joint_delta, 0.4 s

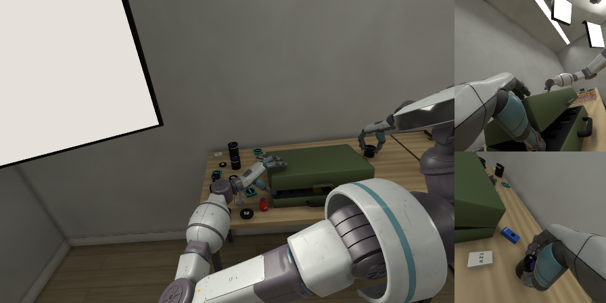R joints 97 63 -64 99 76 -57 6, 795 -331 861, 0 1 -100, 88 48 1, 41, tips 22 27 153, 34 87 154, 8 89 154. L joints 43 62 -16 110 153 -48 -74, 617 223 930, 11 -84 -52, -32 47 -82, 109, tips 21 6 153, 30 -123 155, 6 -123 154. Torso joints 348. Base. Camera -223 477 1601, 86 -6 -51, -15 -98 -14

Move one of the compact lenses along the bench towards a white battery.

R498499500499500501499487t501499500 L501500499501499503501497t501497500i500500500m500500500 B500500500
